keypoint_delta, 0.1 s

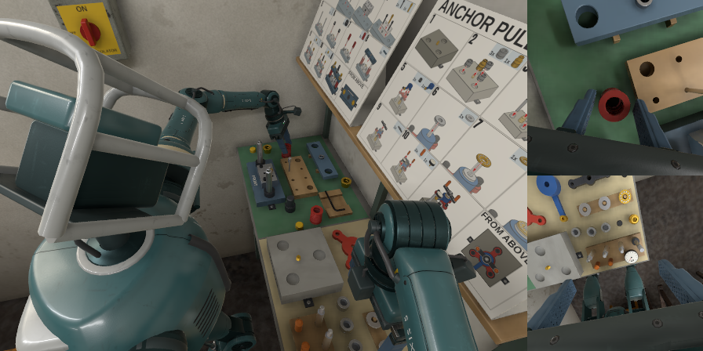R 151 482 198, 0 100 0, 16 0 -99, 110. L 67 734 935, 32 94 -10, -31 0 -95, 50. Base. Camera 1605, -2 69 72, 100 3 0

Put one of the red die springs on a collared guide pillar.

R500500500 L499503500501499501501499501 B500500500
